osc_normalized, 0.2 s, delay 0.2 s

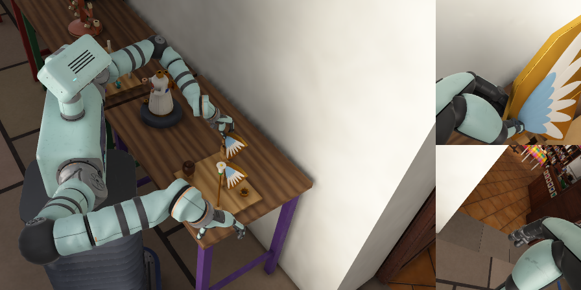R 374 -423 490, 0 0 -100, 100 0 0, 81, tips 13 -10 103, 18 89 104, 3 90 105. L 524 214 175, 10 -18 -98, -90 -44 -1, 3, tips 13 -32 104, 20 -47 105, 6 -47 105. Base. Camera 221 -992 1433, 15 67 -73, 99 -15 6

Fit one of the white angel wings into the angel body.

[0.000, 0.000, 0.000, 0.000, 0.000, 0.000, -1.00, 0.000, 0.000, 0.000, 0.000, 0.000, 0.000, 0.000, 0.000, 0.000, -0.174, 0.072, 0.014, -0.153, -0.028, -0.121, 1.00, 0.000, 0.000, 0.000, 0.000, 0.000, 0.000, 0.000, 0.000, 0.000, 0.000, 0.000, 0.000]
